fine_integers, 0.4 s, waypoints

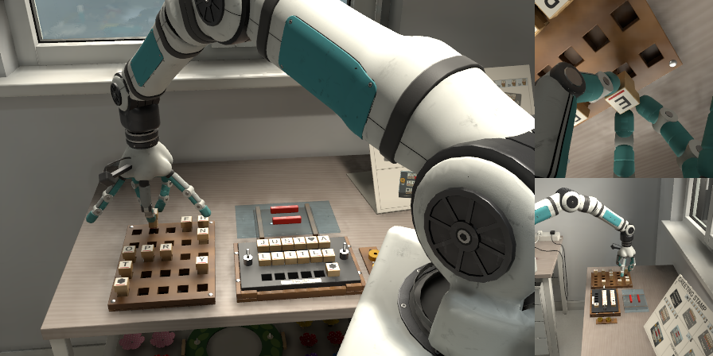R 664 -336 801, 0 0 -100, 48 -87 0, 23, tips 0 -19 146, 110 -36 132, 11 16 146, -11 16 146, -109 -35 133. Base. Camera 99 367 1350, 35 -80 -48, -92 -40 -1
66352,-33583,80079,-30402,-7854,-54,2296,0,-1950,14634,10996,-3565,13196,1089,1564,14648,-1137,1631,14633,-10856,-3523,13260,0,0,0

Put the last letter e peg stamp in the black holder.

59789,-33460,84424,-30392,-7849,-37,1951,0,-1751,14510,10970,-3549,13226,1064,1360,14564,-1132,1548,14571,-10568,-3428,13464,11,1,0
